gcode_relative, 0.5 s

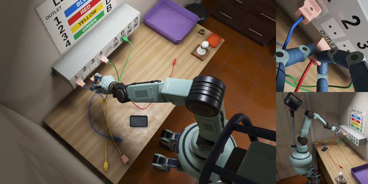R 579 -95 1054, 78 -28 -56, -11 -94 31, 10, tips 0 -19 147, 1 0 138, -16 10 146. Base. Camera 267 280 1978, 9 -38 -92, -94 -33 4

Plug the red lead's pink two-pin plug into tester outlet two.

G91 G1 X5.1 Y-2.0 Z0.1 A-0.9 B0.7 C1.0 S0.0
